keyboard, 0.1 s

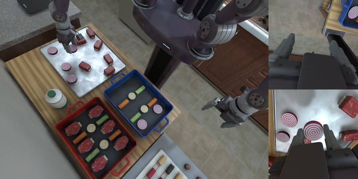R -260 674 553, 0 100 0, 30 0 96, 52. L 438 543 149, 0 100 0, -69 0 72, 94. Base. Camera 774, 14 90 42, 99 -15 0

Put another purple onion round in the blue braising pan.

R> d18 r1 s17 x3
